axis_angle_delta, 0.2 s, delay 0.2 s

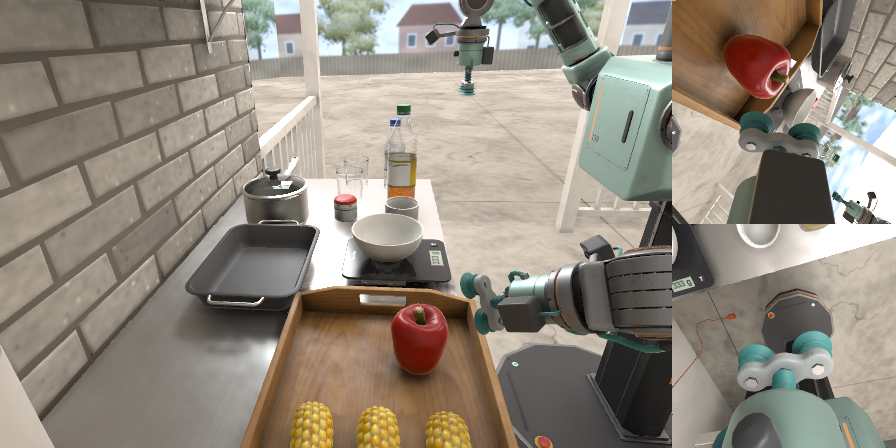R 459 -17 318, 0 0 -100, 0 -100 0, 40. L 521 559 150, 66 -55 -52, 38 -35 86, 40. Camera 630 982 467, 13 -89 -44, -99 -13 -4

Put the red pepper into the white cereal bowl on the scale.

right position: 0.0 0.0 0.0
left position: 0.3 0.8 -1.6; rotation: -0.71 -0.41 0.57 5.0
